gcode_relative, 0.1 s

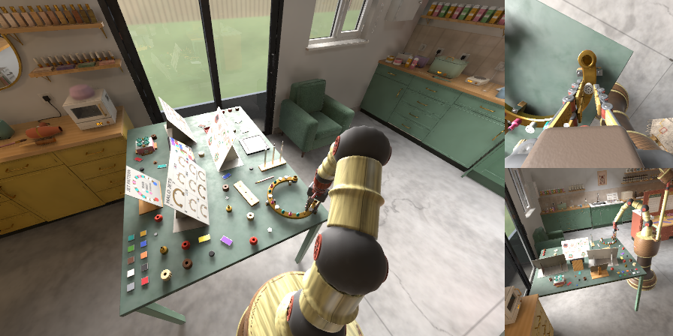R 420 -365 67, 0 0 -100, -89 -46 0, 20. Base. Camera 51 153 950, 64 -28 -72, -41 -91 0

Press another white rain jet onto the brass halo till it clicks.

G91 G1 X-0.3 Y0.3 Z0.3 A0.0 B0.0 C0.0 S0.2
